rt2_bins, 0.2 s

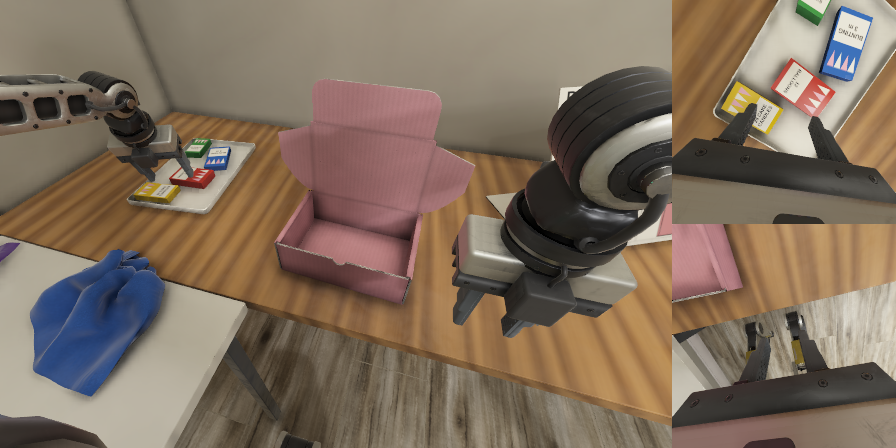R 295 -103 146, 0 0 -100, -3 -100 0, 40. L 543 517 62, 30 14 -94, 42 -91 0, 73. Base. Head 14 45. Camera 119 20 431, 69 17 -71, 24 -97 0

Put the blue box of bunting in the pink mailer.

0 128 128 128 128 128 128 162 131 139 126 127 127 133 86 128 128 128 128 128
